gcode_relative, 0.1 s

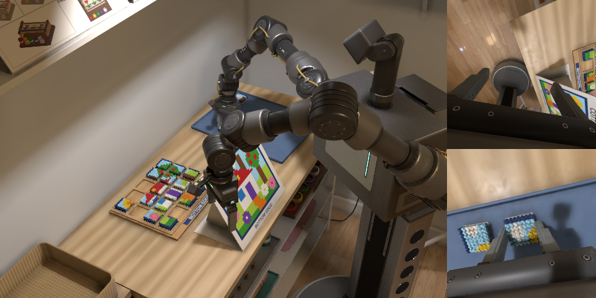R 157 -753 29, 15 9 -99, 48 -88 0, 49. L 536 -19 337, 0 0 -100, 0 -100 0, 110. Base. Camera 959 887 1330, -34 -71 -61, -89 45 -3

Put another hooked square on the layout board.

T1 G91 G1 X0.1 Y0.0 Z8.9 A0.0 B0.0 C0.0 S39.0
